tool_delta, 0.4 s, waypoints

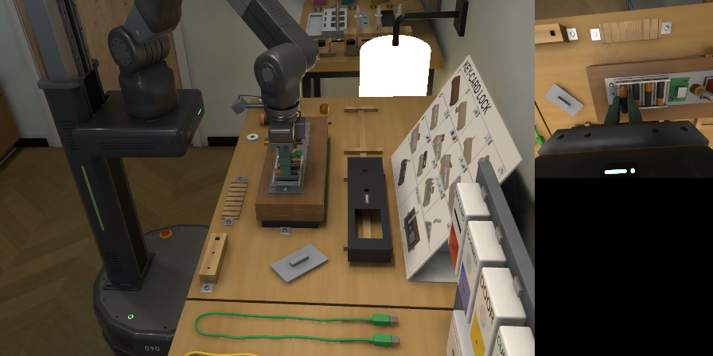R -9 614 937, 0 100 0, 11 0 99, 13. Camera 721, -4 56 83, 100 8 0

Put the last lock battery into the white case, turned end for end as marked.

R499501508500500499497
